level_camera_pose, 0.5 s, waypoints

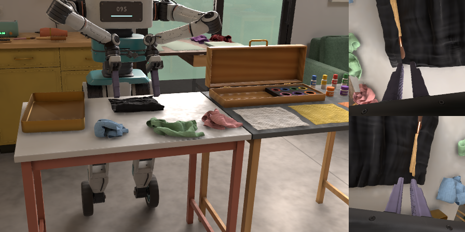R -246 554 1757, 14 87 -48, 25 -50 -83, 16. L -66 558 1806, 14 87 -48, -25 50 83, 16. Base. Camera 618, 1 35 94, 100 -3 0
R438638689514587452525450417016 L484640702514587452475550583016 B500500500

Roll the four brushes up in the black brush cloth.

R436634693507598479528478406020 L482634707506598480472521594020
